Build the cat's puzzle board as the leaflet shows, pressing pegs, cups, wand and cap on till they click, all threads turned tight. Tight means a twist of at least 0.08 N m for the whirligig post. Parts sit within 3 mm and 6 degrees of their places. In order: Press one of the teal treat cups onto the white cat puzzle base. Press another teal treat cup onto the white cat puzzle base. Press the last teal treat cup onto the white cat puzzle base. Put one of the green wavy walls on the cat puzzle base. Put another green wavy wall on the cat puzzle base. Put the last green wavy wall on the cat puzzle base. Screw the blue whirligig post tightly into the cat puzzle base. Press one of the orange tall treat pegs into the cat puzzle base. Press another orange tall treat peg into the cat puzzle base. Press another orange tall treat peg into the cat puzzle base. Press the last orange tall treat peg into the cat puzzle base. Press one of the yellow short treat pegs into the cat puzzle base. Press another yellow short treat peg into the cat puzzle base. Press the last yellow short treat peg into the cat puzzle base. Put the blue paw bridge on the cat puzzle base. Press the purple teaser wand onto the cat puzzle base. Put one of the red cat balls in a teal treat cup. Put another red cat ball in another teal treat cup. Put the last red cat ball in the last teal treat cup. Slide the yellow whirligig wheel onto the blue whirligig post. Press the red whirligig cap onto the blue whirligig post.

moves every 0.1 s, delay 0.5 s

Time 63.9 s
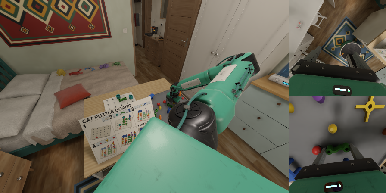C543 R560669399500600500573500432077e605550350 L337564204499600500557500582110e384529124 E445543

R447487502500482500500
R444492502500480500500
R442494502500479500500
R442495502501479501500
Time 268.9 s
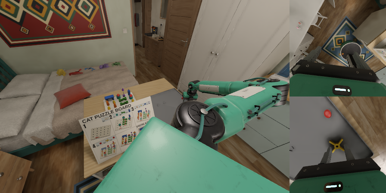C543 R595667400500600500599500486041e622566325 L337564204499600500557500582110e383529124 E445543

hold
R499505499
R498509498
R499512498
R499512499
R499509499
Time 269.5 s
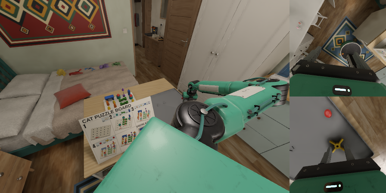C543 R595667400500600500599500486041e622566325 L337564204499600500557500582110e383529124 E445543

R500504500
R501502499
hold
hold
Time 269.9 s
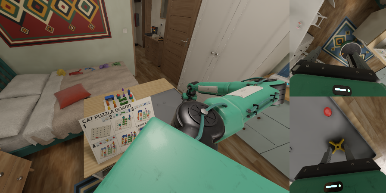C543 R594671400500600500599500485041e621566327 L337564204499600500557500582110e383529124 E445543

R501500499500500500460
Re501504497
hold
hold
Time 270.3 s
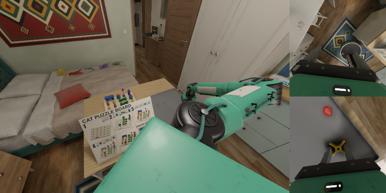C543 R594672400500600500599500486041e621567328 L337564204499600500557500582110e383529124 E445543

hold
hold
R499494500
R496487501
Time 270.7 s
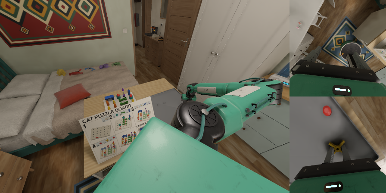C543 R594673400500600500599500485026e621568327 L337565204499600500557500582110e383529124 E445543

R487478502
R475471506500501500500
R463470510500502500500e495494511
R453474513500502500500e491498518
